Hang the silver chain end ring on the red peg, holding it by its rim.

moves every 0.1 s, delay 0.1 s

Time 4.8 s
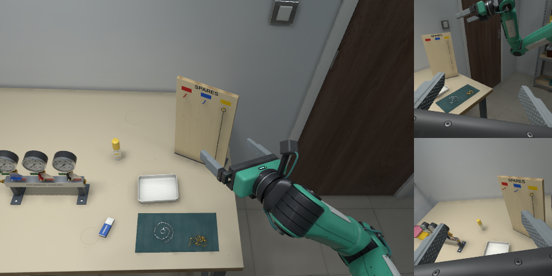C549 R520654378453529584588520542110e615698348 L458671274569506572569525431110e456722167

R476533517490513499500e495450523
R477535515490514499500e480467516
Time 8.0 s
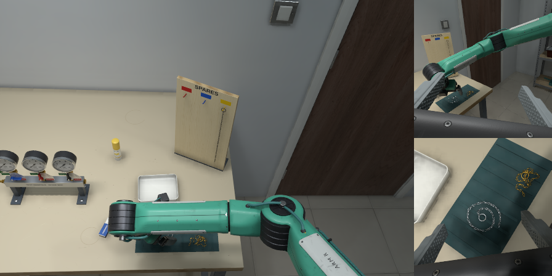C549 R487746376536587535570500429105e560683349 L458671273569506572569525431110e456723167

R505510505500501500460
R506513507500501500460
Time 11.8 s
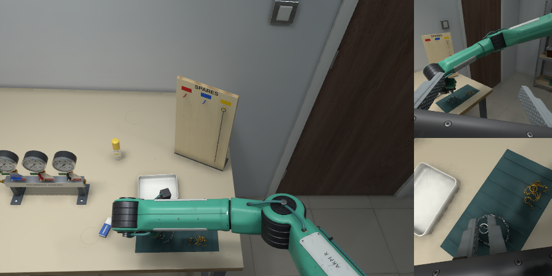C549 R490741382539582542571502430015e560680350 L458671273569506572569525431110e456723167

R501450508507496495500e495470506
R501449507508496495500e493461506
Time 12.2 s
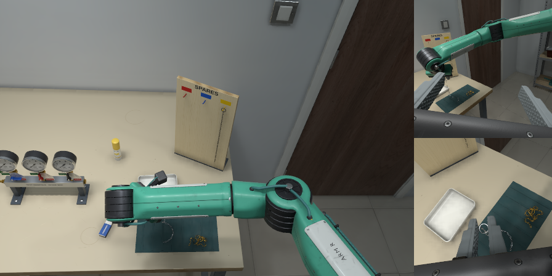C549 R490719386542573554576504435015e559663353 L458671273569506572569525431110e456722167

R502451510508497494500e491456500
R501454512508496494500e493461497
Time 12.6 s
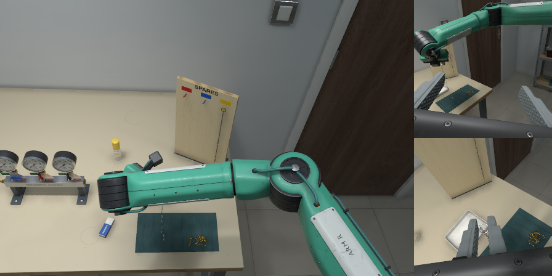C549 R490699392544562565580505440015e558646353 L458671273569506572569525432110e457722167

R503472525510495493500e497488497
R503477529510494493500e495490497
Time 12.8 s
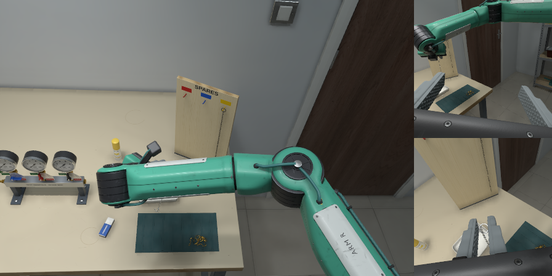C549 R491692397545554571582505444015e558643353 L458671273569506572569525431110e456722167

R502481532511494493500e495493497
R503483534512494493500e495498498
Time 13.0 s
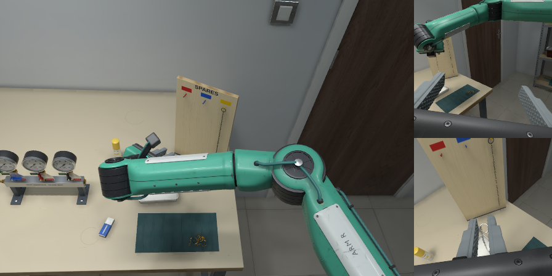C549 R491688405544546577585505448015e557641352 L458671273569506572569525431110e456723167

R504486535511494493500
R504486535511494493500
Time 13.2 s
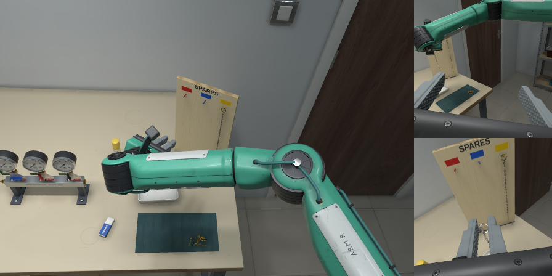C549 R492685413543537582588504452015e557640352 L458671273569506572569525431110e456723167

R503486535512494493500
R503487533511494493500
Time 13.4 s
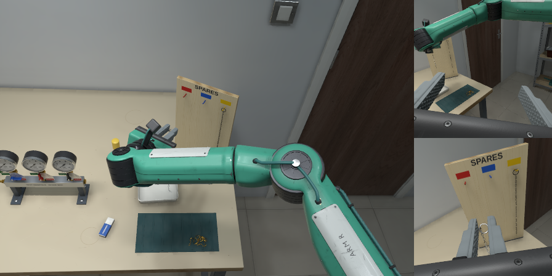C549 R492682421542527587590504456015e557641352 L458671273569506572569525431110e456723167

R504489530510495493500
R505492527508496495500
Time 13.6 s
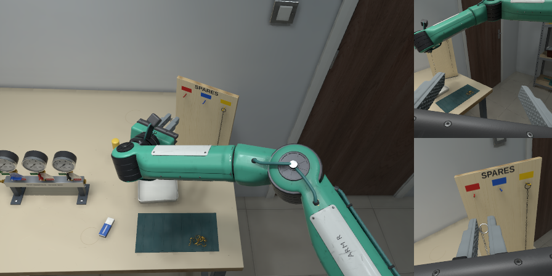C549 R493680428540518590591502459015e557641352 L458671273569506572569525432110e456723167

R505494521506496496500
R505496516505497497500
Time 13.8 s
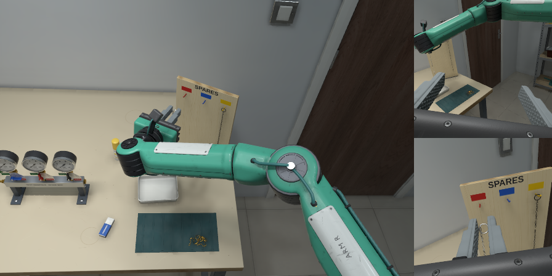C549 R494679434538513592592500462015e557642352 L458671273569506572569525431110e456723167

R504497510504498498500
R503499505
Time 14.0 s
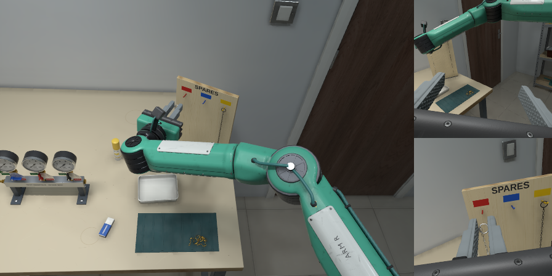C549 R495678437537509593593500463015e557642352 L458671273569506572569525431110e456723167

R502498502
hold
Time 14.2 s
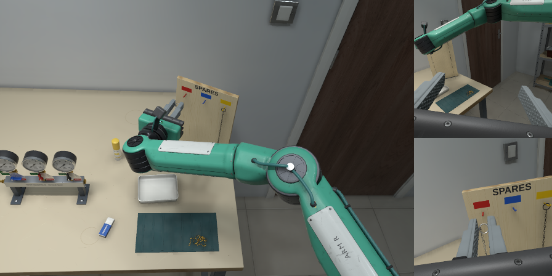C549 R495678438536509593593500463015e557643352 L458671273569506572569525431110e456723167

R500498498
hold
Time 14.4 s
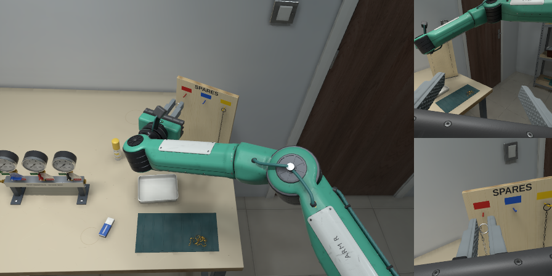C549 R495678438536509593593500464015e557643352 L458671273569506572569525431110e456723167

hold
hold
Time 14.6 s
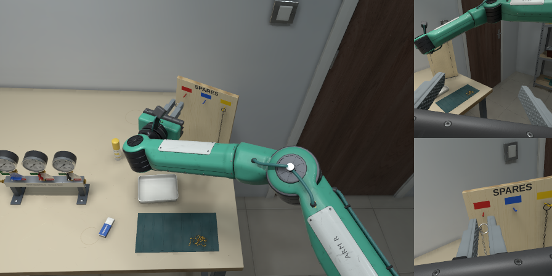C549 R495678437536509593593500464015e557643352 L458671273569506572569525431110e456723167

R501499498
R501499497
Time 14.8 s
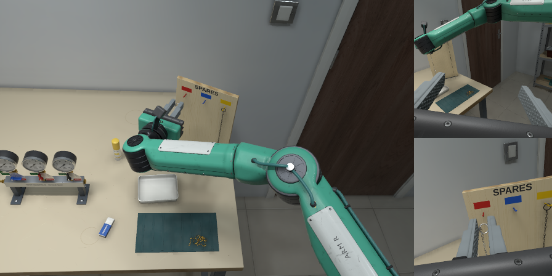C549 R495678437536509593593500464015e557643352 L458671273569506572569525431110e456723167

hold
hold
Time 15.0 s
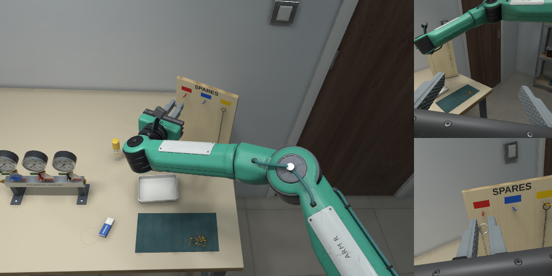C549 R495678437536509593593500464015e557643352 L458671273569506572569525431110e456723167

hold
hold
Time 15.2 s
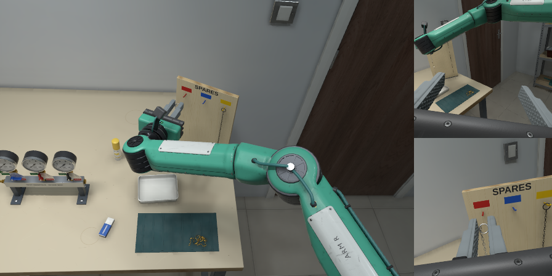C549 R495678437536509593593500464015e557643352 L458671273569506572569525431110e456723167

hold
hold
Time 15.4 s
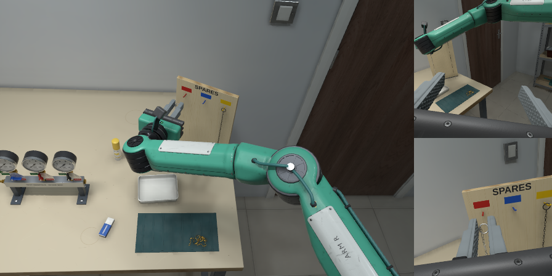C549 R495678437536509593593500464015e557643352 L458671273569506572569525431110e456723167

hold
hold
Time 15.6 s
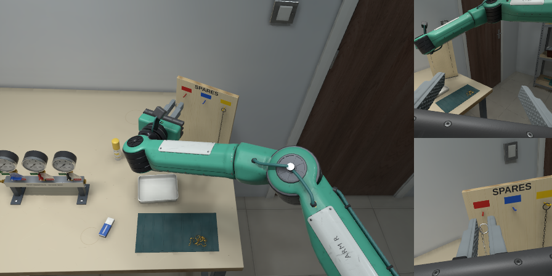C549 R495678437536509593593500464015e557643352 L458671273569506572569525431110e456723167

hold
hold
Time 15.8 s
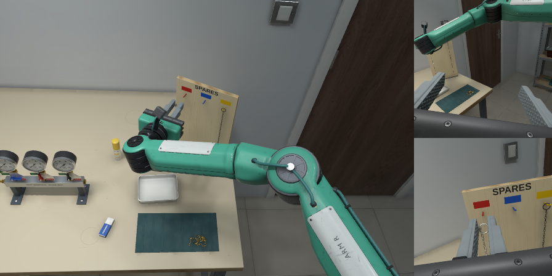C549 R495678437536509593593500464015e557643352 L458671273569506572569525431110e456723167

hold
hold
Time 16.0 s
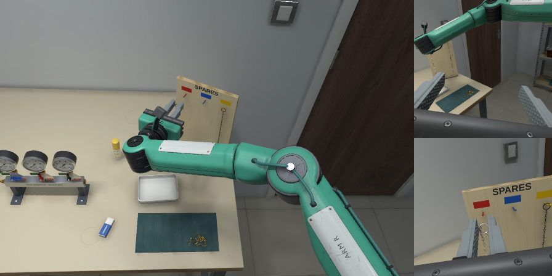C549 R495678437536509593593500464015e557643352 L458671273569506572569525431110e456723167

hold
hold
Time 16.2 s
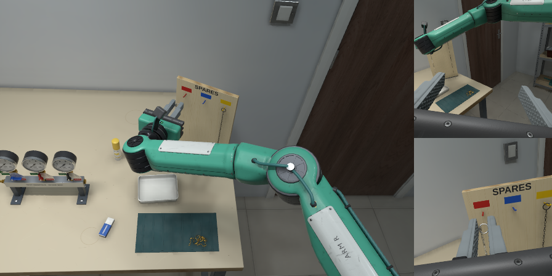C549 R495678437536509593593500464015e557643352 L458671273569506572569525431110e456723167

hold
hold
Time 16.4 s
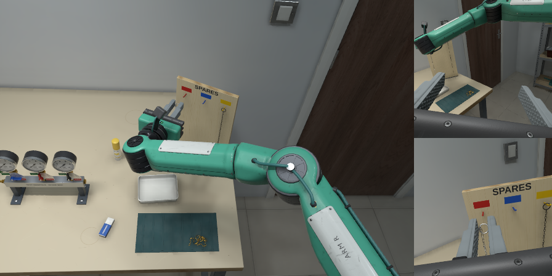C549 R495678437536509593593500464015e557643352 L458671273569506572569525431110e456723167

hold
hold
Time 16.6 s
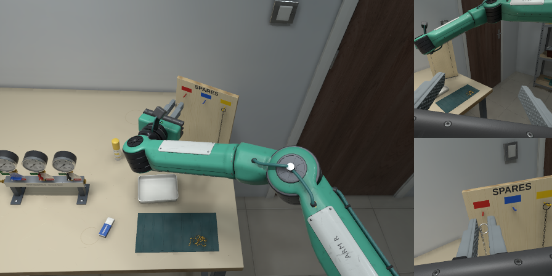C549 R495678437536509593593500464015e557643352 L458671273569506572569525431110e456723167

hold
hold
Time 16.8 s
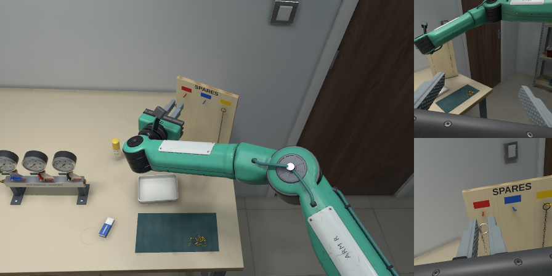C549 R495678437536509593593500464015e557643352 L458671273569506572569525431110e456723167

hold
hold
